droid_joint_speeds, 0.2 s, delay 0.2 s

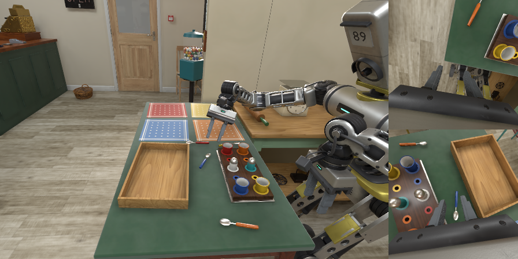R joints 64 32 -48 91 -108 82 -35, 557 -97 126, 33 47 -82, 94 -22 25, 35. L joints 90 66 -76 124 99 -102 59, 348 255 140, 0 0 -100, 0 -100 0, 50. Torso joints 286. Base. Camera 713 629 543, -9 -88 -46, -100 8 4

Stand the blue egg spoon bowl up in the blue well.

[-0.09, -0.10, 0.06, -0.39, 0.09, -0.10, 0.22, 0.71, 0.00, 0.00, 0.00, 0.00, 0.00, 0.00, 0.00, 0.55, 0.000, 0.000, 0.000, 0.00]
